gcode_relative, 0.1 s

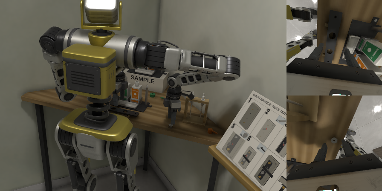R 283 -259 50, 0 0 -100, -88 -47 0, 48. L 328 39 71, 3 -2 -100, 100 -8 3, 68. Base. Camera -1036 -501 848, 85 26 -45, 31 -95 5

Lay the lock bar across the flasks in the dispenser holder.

T2 G91 G1 X-2.7 Y-1.9 Z-1.6 A0.1 B0.5 C0.8 S67.9
